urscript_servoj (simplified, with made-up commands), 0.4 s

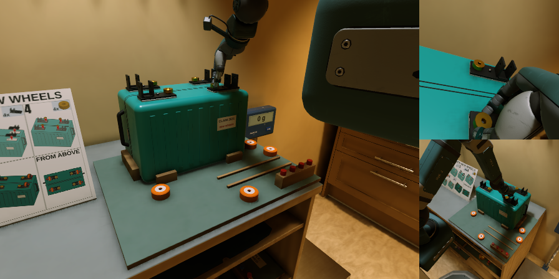R joints 18 40 117 -16 24, 593 -146 267, 16 20 -97, 80 -60 0, 10, tips 13 28 123, 15 61 125, 7 45 63. Torso joints 853. Base. Camera 57 334 399, 69 -60 -41, -65 -76 1
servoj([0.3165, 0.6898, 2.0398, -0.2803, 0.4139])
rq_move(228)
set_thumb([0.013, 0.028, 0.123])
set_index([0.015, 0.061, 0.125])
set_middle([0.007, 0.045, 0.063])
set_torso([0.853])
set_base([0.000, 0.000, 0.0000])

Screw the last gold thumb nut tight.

servoj([0.3172, 0.6878, 2.0440, -0.2803, 0.4149])
rq_move(209)
set_thumb([0.013, 0.022, 0.123])
set_index([0.016, 0.067, 0.124])
